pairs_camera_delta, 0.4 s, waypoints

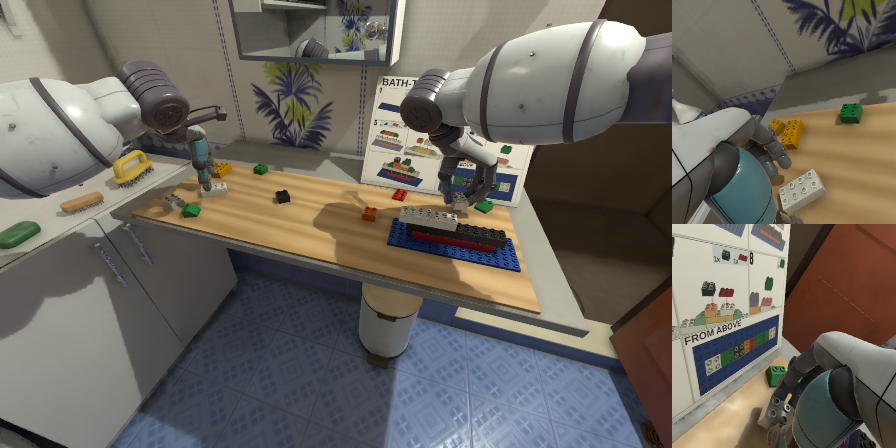R 296 -66 629, 5 79 61, 100 -3 -3, 25, tips 22 34 153, 34 80 154, 9 80 154. L -336 -124 680, -2 76 65, 37 61 -70, 58, tips 21 -18 153, 34 -97 155, 9 -97 155. Base. Head 11 38. Camera 390, 0 -79 -61

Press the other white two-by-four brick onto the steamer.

R: position x=-8 y=-9 z=-54 rotation rx=-0.4 ry=-17.8 rz=-13.4 grip=-14 thumb thumb_x=+3 thumb_y=+35 thumb_z=-13 index index_x=-3 index_y=-18 index_z=-6 middle middle_x=-1 middle_y=-17 middle_z=-7 | L: position x=+1 y=+0 z=+0 rotation rx=-0.3 ry=+0.3 rz=+0.3 grip=+1 thumb thumb_x=+1 thumb_y=+1 thumb_z=+1 index index_x=+0 index_y=+0 index_z=+0 middle middle_x=+0 middle_y=+0 middle_z=+0 | base forward=+0 left=+0 turn_left=+0.0 | head pan=+0.2 tilt=+0.0
